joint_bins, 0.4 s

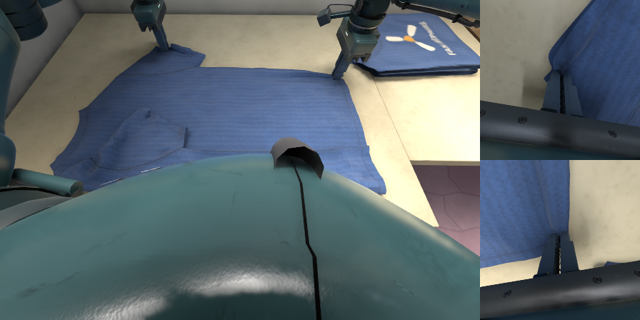R joints 98 18 -112 57 -73 78 -66, 600 -155 794, 0 -1 -100, 98 20 0, 4. L joints 95 33 -109 42 -74 81 -72, 619 362 794, 1 -1 -100, -98 -20 -1, 3. Torso joints 247. Base. Head 12 62. Camera 91 13 1155, 46 10 -88, 21 -98 0

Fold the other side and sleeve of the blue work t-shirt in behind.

130 130 129 131 128 129 128 16 135 132 127 137 126 133 132 0 128 128 128 128 128 128
